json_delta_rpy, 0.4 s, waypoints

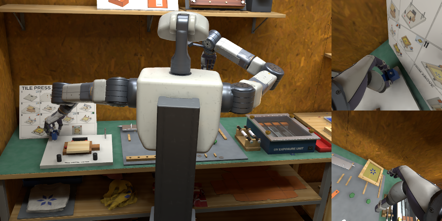R 611 -125 405, 0 0 -100, 100 0 0, 96, tips 15 -12 123, 21 106 124, 4 106 125, -13 107 122, -28 104 102. L 537 663 55, 2 0 -100, 22 -98 1, 19, tips 15 -28 124, 24 -61 126, 7 -62 125, -10 -43 56, -22 -42 51. Base. Camera -1159 2 869, 93 3 -36, 5 -100 4

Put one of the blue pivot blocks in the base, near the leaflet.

{"right": {"position": {"x": 0.2, "y": 0.0, "z": -0.1}}, "left": {"position": {"x": -0.1, "y": 0.1, "z": -6.4}, "grip": 0.06, "thumb": {"thumb_x": 0.0, "thumb_y": 1.1, "thumb_z": 0.0}, "index": {"index_x": 0.0, "index_y": -1.0, "index_z": 0.0}, "middle": {"middle_x": -0.1, "middle_y": -1.0, "middle_z": 0.0}, "ring": {"ring_x": -0.1, "ring_y": -0.3, "ring_z": -0.2}, "little": {"little_x": 0.4, "little_y": 0.0, "little_z": 0.0}}}
